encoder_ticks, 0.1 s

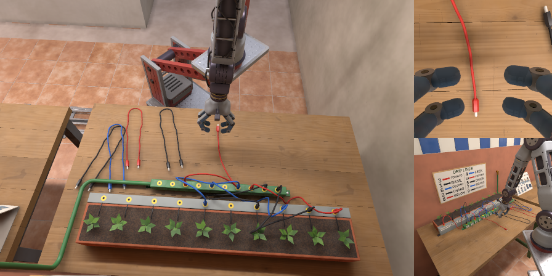R joints 54 17 143 -3 3 87, 494 -325 120, 16 -23 -96, -76 -65 3, 40, tips 19 -28 131, 18 28 131, -18 28 131, -18 -28 131. Torso joints 450. Base. Camera 810 -716 939, -33 36 -87, 72 69 1
2668,2244,3677,2013,2084,3043,40,19,-28,131,18,28,131,-18,28,131,-18,-28,131,450,0,0,2048

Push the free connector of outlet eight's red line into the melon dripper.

2653,2303,3640,2041,2204,3038,40,19,-28,131,18,28,131,-18,28,131,-18,-28,131,450,0,0,2048
